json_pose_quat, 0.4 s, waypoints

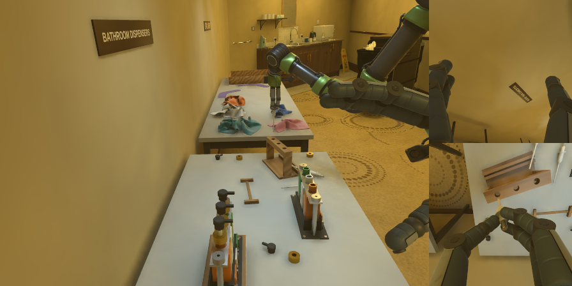R 507 -557 295, 0 0 -100, -10 100 0, 0, tips 0 -9 145, 12 8 147, -12 7 147. L 512 494 522, 96 28 -8, -25 64 -72, 126, tips 0 75 145, 12 -74 147, -12 -74 147. Base. Camera 626 766 653, 11 -92 -37, -99 -10 -7
{"right": {"position": [0.507, -0.557, 0.295], "rotation": [0.001, 0.048, -0.999, 0.001], "gripper": 0.000, "thumb": [0.000, -0.009, 0.145], "index": [0.012, 0.008, 0.147], "middle": [-0.012, 0.007, 0.147]}, "left": {"position": [0.512, 0.494, 0.522], "rotation": [0.654, -0.385, 0.627, -0.176], "gripper": 0.126, "thumb": [0.000, 0.075, 0.145], "index": [0.012, -0.074, 0.147], "middle": [-0.012, -0.074, 0.147]}, "base": [0.000, 0.000, 0.000]}

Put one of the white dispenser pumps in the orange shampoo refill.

{"right": {"position": [0.478, -0.394, 0.334], "rotation": [0.002, 0.246, -0.969, -0.001], "thumb": [0.000, -0.005, 0.143], "index": [0.012, 0.005, 0.145], "middle": [-0.012, 0.003, 0.145]}, "left": {"position": [0.512, 0.495, 0.521], "rotation": [0.653, -0.385, 0.628, -0.176]}}
